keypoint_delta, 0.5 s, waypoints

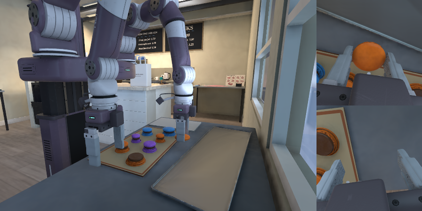R -138 206 425, 1 100 0, -36 1 -93, 94. L 92 226 601, 1 100 1, -37 1 -93, 55. Base. Camera 285, 0 18 98, 100 0 0

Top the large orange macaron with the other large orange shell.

R480474409501500500500500501 L391500437498500502495501493 B500500500
